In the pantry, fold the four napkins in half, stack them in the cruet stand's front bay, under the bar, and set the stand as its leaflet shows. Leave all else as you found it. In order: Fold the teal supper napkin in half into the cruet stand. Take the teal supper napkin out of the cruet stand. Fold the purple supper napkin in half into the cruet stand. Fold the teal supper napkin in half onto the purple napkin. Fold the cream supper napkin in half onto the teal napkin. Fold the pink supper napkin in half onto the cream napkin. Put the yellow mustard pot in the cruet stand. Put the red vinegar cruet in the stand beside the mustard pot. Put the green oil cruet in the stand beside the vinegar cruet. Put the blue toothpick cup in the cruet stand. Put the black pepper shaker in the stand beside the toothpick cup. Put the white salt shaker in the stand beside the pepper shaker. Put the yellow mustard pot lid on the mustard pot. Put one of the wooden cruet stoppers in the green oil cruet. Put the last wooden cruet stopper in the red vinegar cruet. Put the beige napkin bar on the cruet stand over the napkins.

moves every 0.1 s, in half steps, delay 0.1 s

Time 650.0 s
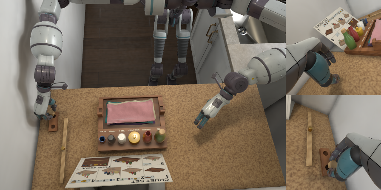C566 R382789346500600499454499411019t521532653i530573654m506569654e394718483 L581774334481595477560530574039t521472653i530412655m506412654e708703415

hold
R501492498500498500500
R508482498
R514466497498498500500
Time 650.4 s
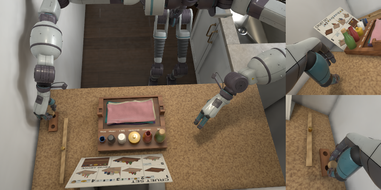C566 R383788346500600499455499411019t521532653i530573654m506569654e394718483 L581774334481595477560530574039t521472653i530412655m506412654e708703415

R519454495498496500500t502512497e499502502
R532440490500492500500
R548436486500490500500
R560438483500490500500t502513498
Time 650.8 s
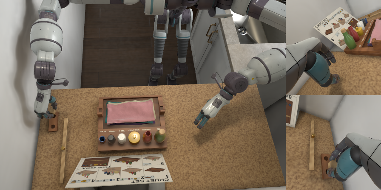C566 R389776344499600498459498409019t522532653i530573655m506569654e394719483 L581774334481595476560530574039t521472653i530412655m506412654e708703415

R569448480500490500500t501512498
R575458479502490500500m500497499
R579464476500490500500
R580468475500490500500e504526460
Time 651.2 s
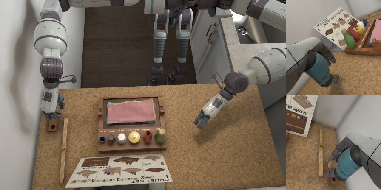C566 R405767340499600498466498406019t522532653i530574655m506569654e395723478 L581774334481595477560530574039t521472653i530412655m506412654e708703415

R580472475500488500500
R582474475500488500500
R585482476502490500500
R584480475500490500500
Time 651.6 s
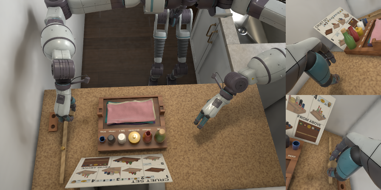C566 R422762334499600499473498404019t522532653i530574655m506569654e397730468 L581774334481595477560530574039t521472653i530412655m506412654e708703415

R584484475500490500500
R585486476500490500500
R585488478500490500500e519526444
R585490478500488500500e521522443
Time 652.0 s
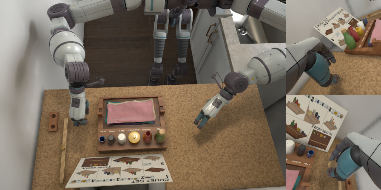C566 R440759329500600498480498402019t522532653i530574655m506569654e400737456 L581774334481595477560530574039t521472653i530412655m506412654e708703415

R585490478500488500500e524524440
R587492476500488500500e527526437
R587492476500490500500e529522437
R587494478500490500500
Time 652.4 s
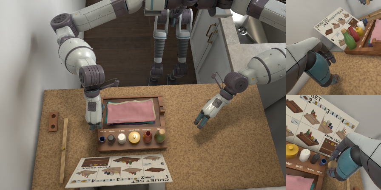C566 R458757324499600498488498401019t522532653i530574655m506569654e406742443 L581774334482595477560530574039t521472653i530412655m506412654e708703415

R588494480500490500500
R586496480500490500500
R586494480500490500500
R586498480500490498500
